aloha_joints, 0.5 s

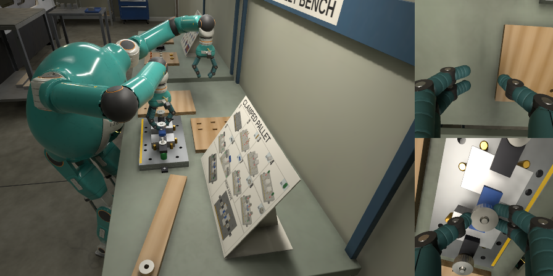R joints 115 46 -73 123 100 -88 -128, 351 -22 91, 0 0 -100, -64 -76 0, 26, tips 0 -22 145, 12 21 146, -12 21 146. L joints 92 96 -48 114 -71 102 -109, 418 345 176, -1 0 -100, -90 -44 1, 36, tips 0 28 146, 12 -26 146, -12 -26 147. Torso joints 416. Base. Camera 769 -869 663, -21 80 -56, 96 28 3
[1.602, 1.676, -0.834, 1.981, -1.244, 1.782, -1.902, 0.29, 0.000, 0.028, 0.146, 0.012, -0.026, 0.146, -0.012, -0.026, 0.147, 2.011, 0.808, -1.274, 2.139, 1.745, -1.536, -2.237, 0.20, 0.000, -0.022, 0.145, 0.012, 0.021, 0.146, -0.012, 0.021, 0.146, 0.416, 0.000, 0.000, 0.000]

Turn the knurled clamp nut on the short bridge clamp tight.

[1.605, 1.675, -0.833, 1.982, -1.244, 1.784, -1.900, 0.29, 0.000, 0.028, 0.146, 0.012, -0.026, 0.146, -0.012, -0.026, 0.147, 2.072, 0.835, -1.342, 2.142, 1.777, -1.473, -1.164, 0.09, 0.000, -0.003, 0.138, 0.012, 0.007, 0.141, -0.012, 0.006, 0.142, 0.416, 0.000, 0.000, 0.000]
